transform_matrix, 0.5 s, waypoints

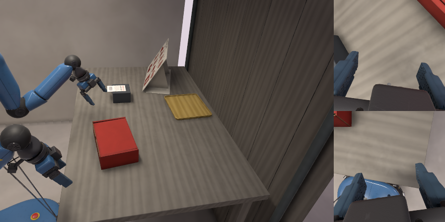R 408 -147 168, 40 19 -90, 43 -90 0, 80. L 459 403 153, 46 8 -89, -58 -73 -36, 94. Base. Camera 643 -753 843, 14 82 -56, 99 -11 8
right matrix: 0.812 0.427 0.397 0.408 0.382 -0.904 0.190 -0.147 0.440 -0.003 -0.898 0.168; gripper: 0.080
left matrix: 0.677 -0.578 0.455 0.459 -0.678 -0.731 0.080 0.403 0.286 -0.363 -0.887 0.153; gripper: 0.094
base: 0.000 0.000 0.000

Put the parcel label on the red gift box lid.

right matrix: 0.812 0.427 0.397 0.408 0.382 -0.904 0.190 -0.147 0.440 -0.002 -0.898 0.168
left matrix: 0.218 -0.792 0.571 0.484 -0.974 -0.212 0.077 0.607 0.060 -0.573 -0.818 0.144
